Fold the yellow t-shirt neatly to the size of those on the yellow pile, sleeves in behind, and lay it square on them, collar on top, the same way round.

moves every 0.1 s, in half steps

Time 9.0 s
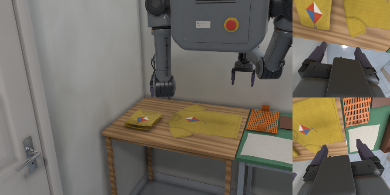C521 R631644647500600500590500457094e628594557 L516656647500600500590500457094e515608557

hold
R501502497500498500500 L502500499500502500500
R503504494500494500497 L506502499500506500497
R507506489500490500500 L512504497500510500500
R509510483500484500494 L517506497500514500497
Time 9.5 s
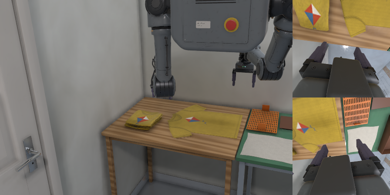C521 R632645646500600500593500463094e628595556 L518656647500600500588500452088e516608556

R510512478500480500500 L520508495500518500500
R513516474500476500496 L525510495500524500497
R516518472500472500500 L529512494500528500500
R519520468500468500496 L532512495500530500496
R518520467500466500500 L534512494500530500500
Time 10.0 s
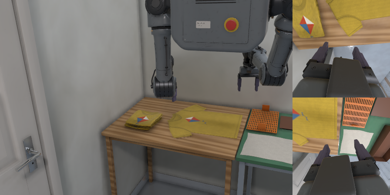C521 R636649639500600500599500486081e629599549 L525659645500600500575500434081e516608555

R518522464500466500497 L535512493500532500496
R518522464500466500500 L535512493500532500500
R518522464500466500496 L534512494500532500497
R518522467500466500500 L535512493500532500500
R519522466500468500496 L535514493499532498496
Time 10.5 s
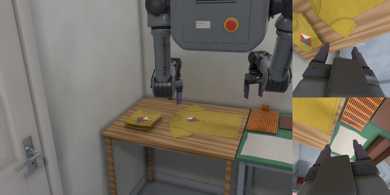C521 R641656628500600501597500522070e629603541 L536663643499600500548500413070e515608555

R518522464500468500500 L535514493499532498500
R518522464499466498497 L536512495502532499496
R518522467500466500500 L534512494500532500500
R519522466498466501496 L535512493500532500497
R518520464498466501500 L536512495500532500500
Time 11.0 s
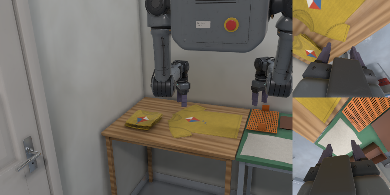C521 R647662618500600500585500553063e630605533 L546667642500600500519500402063e515608557

R518520464500466500496 L534514494500532500496
R518522464500466500500 L534512494500532500500
R518522464500466500497 L535512493499532498496
R519522466500466500500 L536512495499532498500
R518522467500468500497 L535512493500532500500
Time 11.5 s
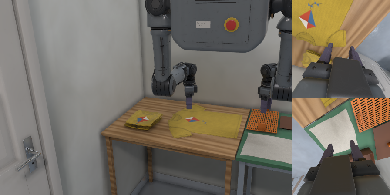C521 R651668609500600500565500576056e632607526 L554670640500600500491500400055e515608560

R517520469500470500500 L531512493500530500500
R517518469500472500500 L529512494500528500496
R513514474500476500500 L527508496502524499500
R511512480500480500497 L520506495500518500500
R507510484500484500500 L514506496500514500500
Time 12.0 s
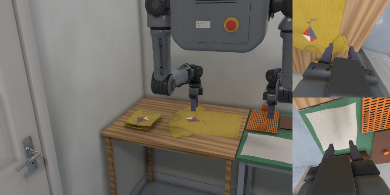C521 R656673601500600500543500590050e635607521 L563673638500600500465500406051e515608564

R506508487500488500500 L512504500500510500500
R503504494500494500500 L506502499500506500500
hold
R500500500 L500500500
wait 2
B503502500
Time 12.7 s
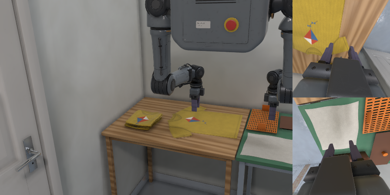C521 R656673599500600500539500592050e636607520 L564673638500600500461500408051e515608565

B509506500
B518513500
B527519500
B535524500
B541529500
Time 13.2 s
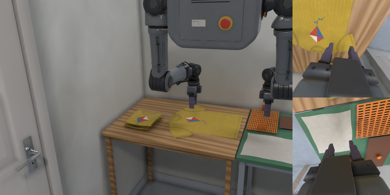C521 R654673610500600500539500592050e633607533 L562673649500600500462500408051e513608579

B546533500
B550535500
B552536499
B552537499
B552537500
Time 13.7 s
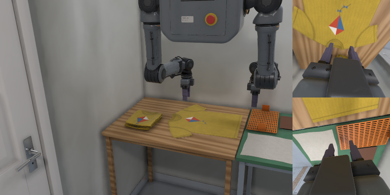C521 R648673647500600500539500592050e628607567 L556673686500600500461500408051e507608612

B549535500
B545531500
B540528500
B533523500
B526518500
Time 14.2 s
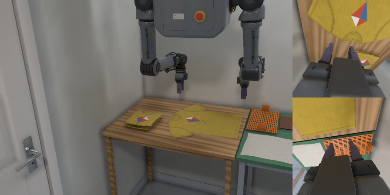C521 R643673676500600500539500592050e622607596 L551673715500600500461500408051e502608641

B518512500
B508506500
hold
hold
hold
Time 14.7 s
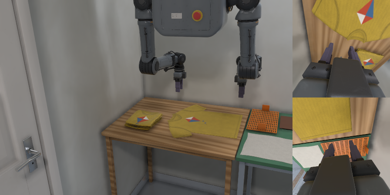C521 R642673681500600500539500592050e621607602 L550673720500600500461500408051e501608647

hold
hold
hold
R500508500 L500508500
R500516500 L499516498
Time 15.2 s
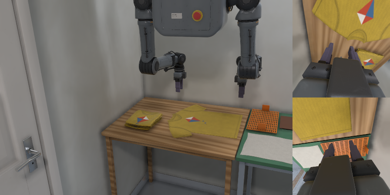C521 R642674681500600500539500592050e622607601 L550674720500600500461500408051e501608647

R499526498 L499526498
R496536498 L501538497
R496546498 L501546497
R496554498 L498554497
R496556498 L500556496
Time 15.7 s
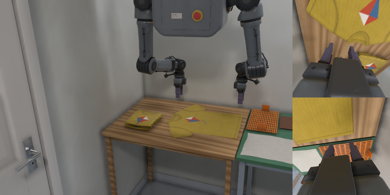C521 R641685681500600500539500592050e631606600 L550685720500600500461500408051e497608651

R498558497 L501556497
R498558497 L501558497
R498558497 L498558497
R495556496 L498556497
R496554498 L500556496
